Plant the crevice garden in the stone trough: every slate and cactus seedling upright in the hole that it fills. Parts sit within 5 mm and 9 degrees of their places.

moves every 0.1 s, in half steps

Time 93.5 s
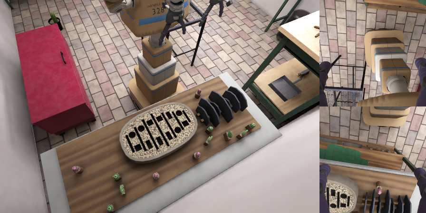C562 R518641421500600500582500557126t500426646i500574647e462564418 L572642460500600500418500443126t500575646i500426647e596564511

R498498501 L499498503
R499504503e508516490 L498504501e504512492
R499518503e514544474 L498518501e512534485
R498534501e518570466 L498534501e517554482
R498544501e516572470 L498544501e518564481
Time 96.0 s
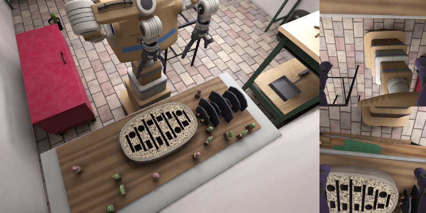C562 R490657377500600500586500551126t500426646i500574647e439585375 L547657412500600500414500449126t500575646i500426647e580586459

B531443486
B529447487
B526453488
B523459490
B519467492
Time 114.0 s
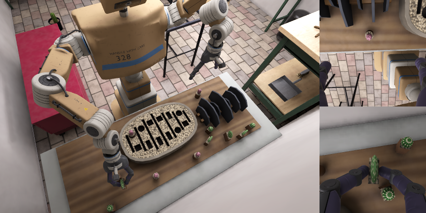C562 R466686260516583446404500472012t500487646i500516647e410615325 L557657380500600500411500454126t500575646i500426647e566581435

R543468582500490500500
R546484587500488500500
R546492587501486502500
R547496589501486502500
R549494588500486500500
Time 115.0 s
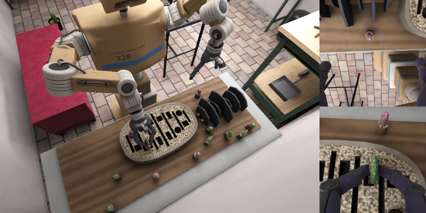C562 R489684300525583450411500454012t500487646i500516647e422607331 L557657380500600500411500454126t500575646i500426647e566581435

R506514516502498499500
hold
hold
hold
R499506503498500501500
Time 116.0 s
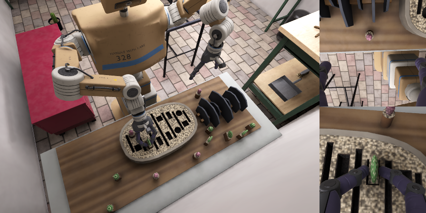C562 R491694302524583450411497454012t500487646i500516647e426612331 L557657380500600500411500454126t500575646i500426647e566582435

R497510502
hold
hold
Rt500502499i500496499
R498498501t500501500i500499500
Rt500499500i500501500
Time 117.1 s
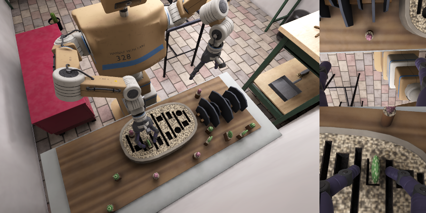C562 R491695302524583449411497454041t500471646i500528647e426613330 L557657380500600500411500454126t500575646i500426647e566582435

Rt500498500i500501500
hold
Rt500503500
Rt500503500
R497494499
R499476491
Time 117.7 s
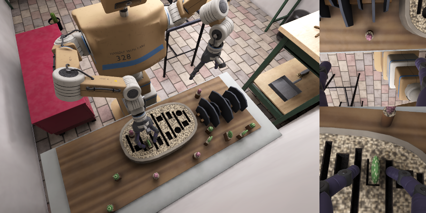C562 R491694302524583450411498454041t500471646i500528647e426613330 L557657380500600500411500454126t500575646i500426647e566582435

R503460476
R512464446
R519478417501500497500
R522490403
R521496402501498497500
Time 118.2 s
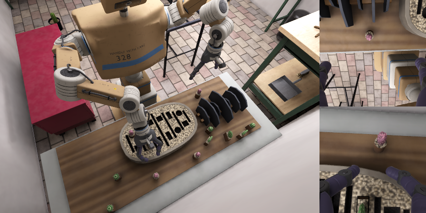C562 R495688283525583450411499454040t500472646i500528647e427613331 L557657380500600500411500454126t500575646i500426647e566582435

R517498414
R515500430498500497500
R513498448
R507498464
R502498484
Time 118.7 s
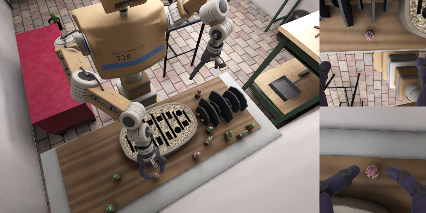C562 R499688267526583451411500454040t500472646i500528647e436620333 L557657380500600500411500454126t500575646i500426647e566581435

hold
L497498502
hold
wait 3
R495500503
hold
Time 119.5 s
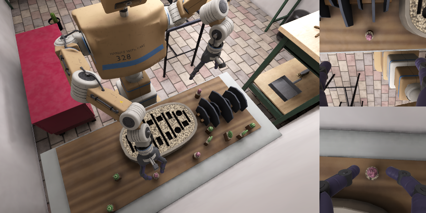C562 R499689267526583450411500453040t500472646i500528647e436620333 L557657380500600500411500454126t500575646i500426647e566582435

hold
hold
R497520502
R497542502502500499500
R497554502
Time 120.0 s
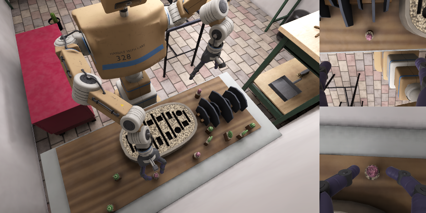C562 R499695267526583451411501454040t500472646i500528647e436623332 L557657380500600500411500454126t500575646i500426647e566582435

R495552503
R495540503
R497524502
R498510504
hold
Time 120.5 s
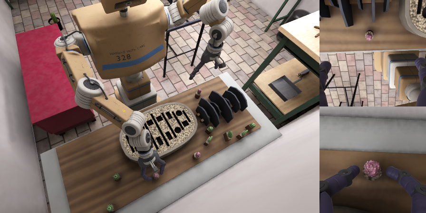C562 R499703267526583451411501454040t500472646i500528647e436629332 L557657380500600500411500454126t500575646i500426647e566582435

hold
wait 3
R495494503
hold
R497496502
hold
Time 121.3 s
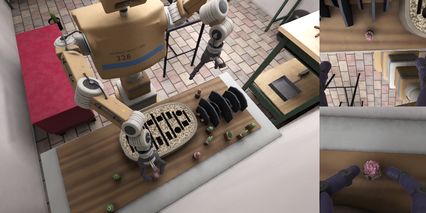C562 R499703267526583451411501454040t500472646i500528647e436629332 L557657380500600500411500454126t500575646i500426647e566582435

hold
R497498502t500505500i500495500
R497500502
Rt500505500i500495500
R496494505t500505500i500495500
R496470505t500505500i500495500
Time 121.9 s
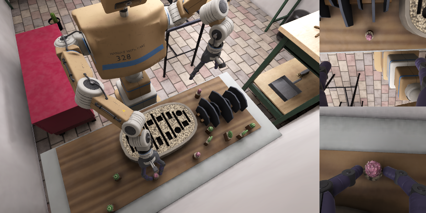C562 R499703267526583451412501453029t500478646i500523647e436629332 L557657380500600500411500454126t500575646i500426647e566582435

R495444503t500502500i500499500
R493420512t500503499i500494498
R490408524
R482410546t500504499i500493498
R475422563501502502500
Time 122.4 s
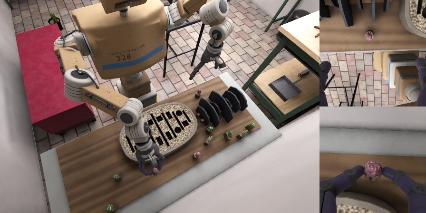C562 R497683272527583450412501453026t500479646i500521646e431615332 L557657380500600500411500454126t500575646i500426647e566582435

R469440579
R466454590e456448506
R464460594
R464466594
R467466594e476456518
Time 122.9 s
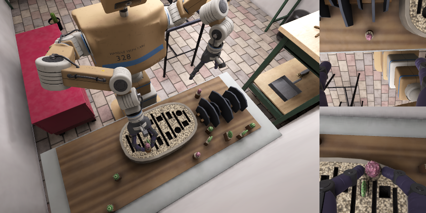C562 R489671295526583450411500454025t500479646i500521646e419601333 L557657380500600500411500454126t500575646i500426647e566582435

R465468595e481446529
R465478598e487442538
R465494595e493448541
R470530580e509470528
R477564559e527504504
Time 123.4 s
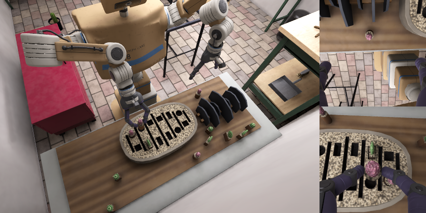C562 R481669319526582450411500454024t500480646i500520646e416588342 L557657381500600500411500454126t500575646i500426647e566582435

R487576531e534528487
R493572512e531536482
R496554505
R498536504
R498516504
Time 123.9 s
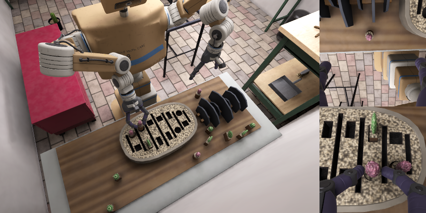C562 R480686323526583451411500454024t500480646i500520646e423595339 L557657380500600500411500454126t500575646i500426647e566582435

hold
hold
hold
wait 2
R500498500
hold
